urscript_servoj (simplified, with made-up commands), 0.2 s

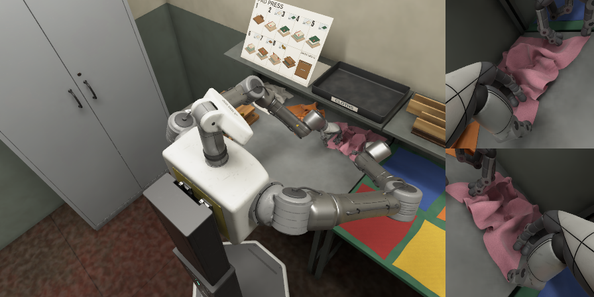R joints 58 43 -86 77 45 -30 48, 755 -193 803, 0 0 -100, 91 41 0, 34, tips 14 26 135, 25 75 135, 7 76 135, -11 44 71. L joints 78 21 -117 68 39 -24 86, 748 -12 802, 0 0 -100, -90 44 0, 33, tips 15 -26 134, 26 -75 135, 7 -76 135, -11 -43 72. Torso joints 786. Base. Camera -249 -466 2050, 38 53 -76, 70 -70 -14
right: servoj([1.0200, 0.7517, -1.4997, 1.3428, 0.7784, -0.5182, 0.8338])
right: rq_move(172)
right: set_thumb([0.014, 0.026, 0.135])
right: set_index([0.025, 0.075, 0.135])
right: set_middle([0.007, 0.076, 0.135])
right: set_ring([-0.011, 0.044, 0.071])
left: servoj([1.3636, 0.3730, -2.0365, 1.1912, 0.6726, -0.4272, 1.5089])
left: rq_move(173)
left: set_thumb([0.015, -0.026, 0.134])
left: set_index([0.026, -0.075, 0.135])
left: set_middle([0.007, -0.076, 0.135])
left: set_ring([-0.011, -0.043, 0.072])
set_torso([0.786])
set_base([0.000, 0.000, 0.0000])

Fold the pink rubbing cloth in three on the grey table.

right: servoj([1.0137, 0.7450, -1.4988, 1.3329, 0.7735, -0.5134, 0.8331])
right: set_thumb([0.015, 0.026, 0.135])
right: set_index([0.026, 0.075, 0.135])
left: servoj([1.3552, 0.3682, -2.0348, 1.1806, 0.6686, -0.4247, 1.5074])
left: set_thumb([0.014, -0.026, 0.134])
left: set_index([0.025, -0.076, 0.135])
set_base([0.000, 0.000, -0.0001])
